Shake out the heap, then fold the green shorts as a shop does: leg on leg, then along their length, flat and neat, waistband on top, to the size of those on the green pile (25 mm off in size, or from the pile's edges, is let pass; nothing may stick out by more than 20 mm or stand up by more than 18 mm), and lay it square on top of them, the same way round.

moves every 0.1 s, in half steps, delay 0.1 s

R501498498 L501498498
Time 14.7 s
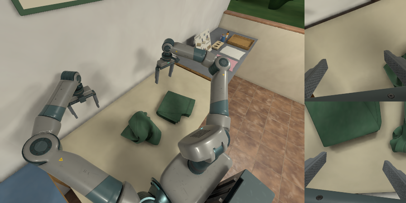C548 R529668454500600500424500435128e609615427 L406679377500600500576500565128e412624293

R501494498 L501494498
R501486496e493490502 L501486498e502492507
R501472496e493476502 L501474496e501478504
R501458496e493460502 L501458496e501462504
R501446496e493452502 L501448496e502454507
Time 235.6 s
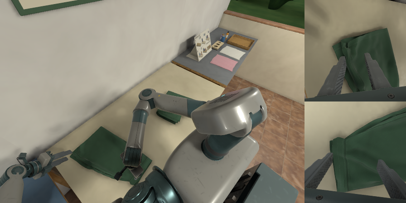C548 R481713304490599507434488574100e504646383 L385716322532574559550434556042e412655212

R513472545494546498500 L505472489490528520506
R515474545496546499500 L506476491490528520500
R516476548496546499500e525486544 L506478491490526520506
R516478548496546499500e527482547 L506480491492528521500
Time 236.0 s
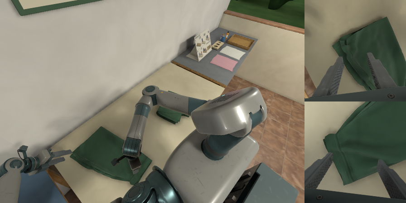C548 R483708312493600506458491590100e508646390 L385712320531581550567444549053e410652214

R518478550494546498500 L503480490492528521506
R518480550495546497500e535486549 L503482490492528521500
R517482552495546497500e534462552 L505482491492528521506
R520482551497546497500e534464551 L505482491492526521500
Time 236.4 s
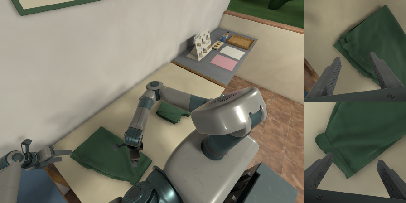C548 R485704321496600505486495599100e514643398 L386709318528587540581456538065e408650217

R520482551496546499500e539478548 L505482489490526522506
R518480550494546498500e544494545 L505480489490526522500
R517480552494546498500 L505478489490528520505
R515480552496546499500 L505478489493528519500
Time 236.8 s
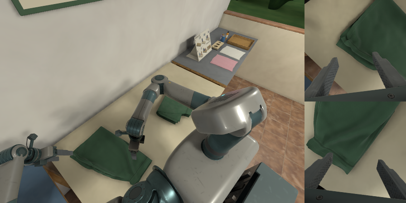C548 R488701330498600502514498599100e521639407 L386706316522592531591469526077e407648218

R516480550498544499503 L507476488493528517503
R514478549498546499500 L510476486494528515500
R514478549498546499500 L514474485493528511503
R513478551500546500500 L518474486494528509500
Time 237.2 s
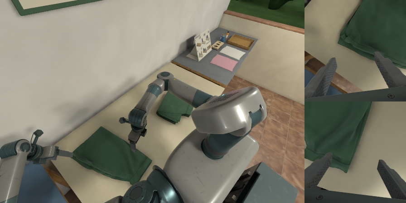C548 R490698340499600500542500591103e529638415 L387702314517596524598481511085e406646219

R513478551500546500500 L522474487494528509504
R515480554501546498500 L526474486493528511500
R515480554501546498503 L527474484493526511503
R515480554500546500500 L529472483494526509500
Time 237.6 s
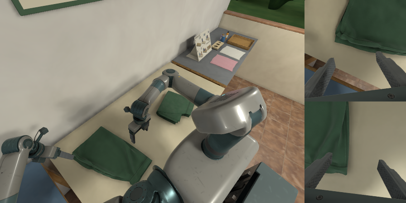C548 R492694349499600500566501575103e537636421 L390698312514597517599486494092e406645220

R515480552500546500500 L532474482494528509503
R515480552500546500500 L536474483494528509500
R513480553502546501500 L536474483493528511504
R513480553502546501500 L538474483494528509500
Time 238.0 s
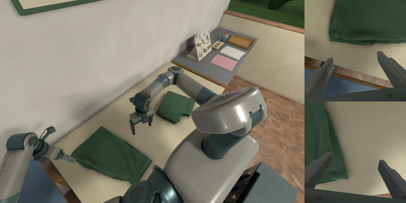C548 R494691358500600500585500553106e545635426 L395694309511599511597492478098e405643220

R515480554500546500503 L540474484494528509503
R515480554500546500500 L542474482494528509500
R514482556500546500500 L542472482493526511503
R514482556500546500500 L543472480492526508500
